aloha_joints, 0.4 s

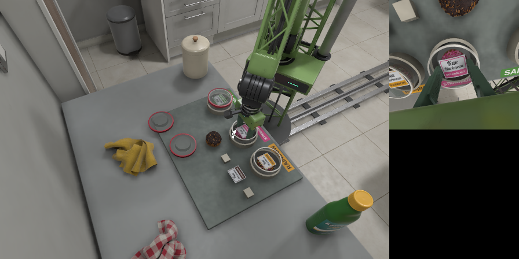R joints -8 27 127 0 26 -144, 650 82 52, 0 0 -100, -48 -87 0, 52. Torso joints 632. Camera 1205 221 834, -48 -32 -82, -55 84 0
[-0.136, 0.471, 2.222, 0.006, 0.448, -2.505, 0.50, 0.632]

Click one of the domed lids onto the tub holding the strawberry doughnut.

[-0.136, 0.472, 2.223, 0.006, 0.446, -2.505, 0.54, 0.632]
